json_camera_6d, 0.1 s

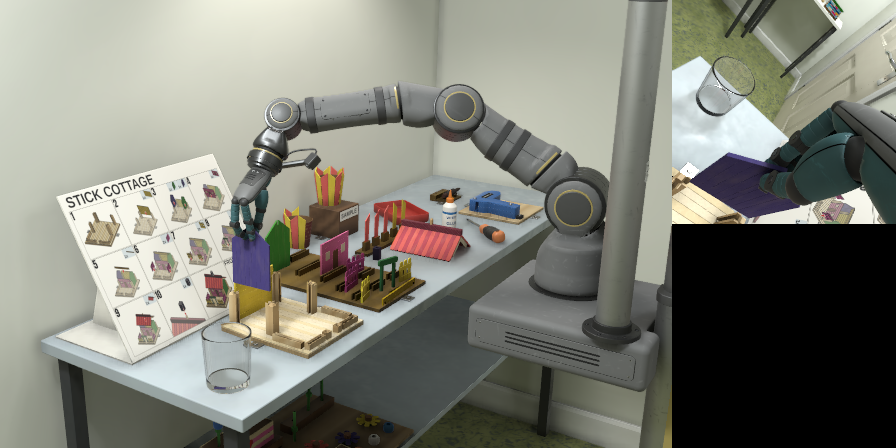R -150 17 1489, 0 95 30, -62 23 -75, 1, tips 13 30 105, 18 42 106, 3 45 105. Base. Camera 653, 0 -95 -30
{"arm": {"position": [-0.150, 0.017, 1.489], "rotation": [0.784, 0.186, -0.592, -0.620, 0.233, -0.749], "gripper": 0.001, "thumb": [0.013, 0.030, 0.105], "index": [0.018, 0.042, 0.106], "middle": [0.003, 0.045, 0.105]}, "base": [0.000, 0.000, 0.000]}

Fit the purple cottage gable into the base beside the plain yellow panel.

{"arm": {"position": [-0.151, 0.032, 1.493], "rotation": [0.747, 0.189, -0.637, -0.665, 0.219, -0.714], "gripper": 0.000, "thumb": [0.013, 0.036, 0.103], "index": [0.017, 0.039, 0.104], "middle": [0.004, 0.043, 0.105]}, "base": [0.000, 0.000, 0.000]}
